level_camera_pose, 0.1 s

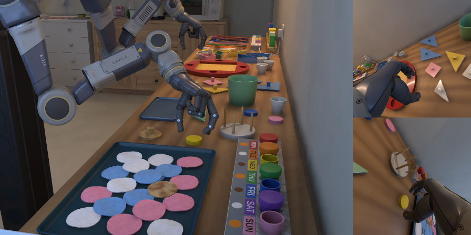R 42 347 863, -10 90 -42, 93 -6 -35, 53, tips 15 12 125, 24 81 126, 6 81 125, -10 40 66, -22 40 59. L 61 242 1480, 0 100 0, -99 0 -13, 49, tips 15 -15 124, 24 -79 125, 6 -79 125, -10 -40 66, -21 -39 60. Base. Camera 384, 0 35 94, 100 1 0
R510587466490590458593494465053t500500500i500500500m500500500r500500500l500500500 L515560620500600500401500487049t500500500i500500500m500500500r500500500l500500500 B500500500

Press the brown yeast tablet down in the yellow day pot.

R510582466491595469594497465054i500501500 Lr500500499l499500499
